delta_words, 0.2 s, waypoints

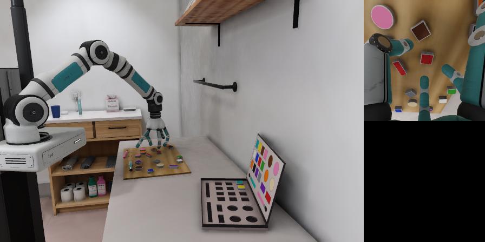R -145 416 1406, 1 100 -1, 83 -1 -55, 66, tips 0 -41 147, 108 -35 134, 24 33 147, -24 33 147, -112 -36 129. Base. Camera 474, 0 20 98, 100 2 0

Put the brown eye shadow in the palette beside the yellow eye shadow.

R left 27 down 1 away 34 cw 3t500500500i504499496m500500500r500500500l500500500
